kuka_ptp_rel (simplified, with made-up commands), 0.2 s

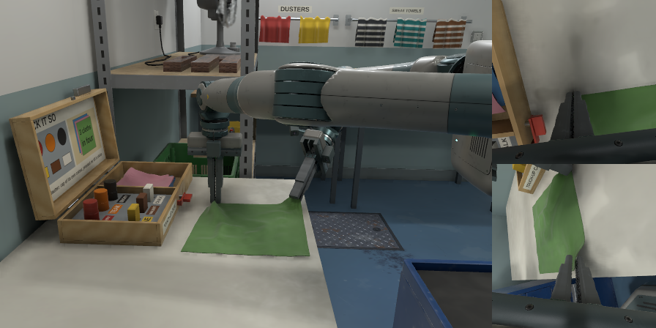R joints 78 57 -101 138 -140 35 -52, 491 -76 31, 36 70 -61, -29 -54 -79, 8. L joints 92 -1 -101 61 97 -81 -27, 694 -76 17, 0 -1 -100, -100 -4 0, 2. Torso joints 600. Base. Camera 547 898 426, 7 -95 -31, -100 -8 1

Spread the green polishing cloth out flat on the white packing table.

R: PTP_REL {A1 -0.01, A2 -0.04, A3 0.02, A4 0.01, A5 -0.01, A6 0.05, A7 0.03}
R: GRIP(10.9)
L: PTP_REL {A1 -0.06, A2 0.07, A3 0.00, A4 0.13, A5 -0.07, A6 0.05, A7 0.07}
L: GRIP(3.1)
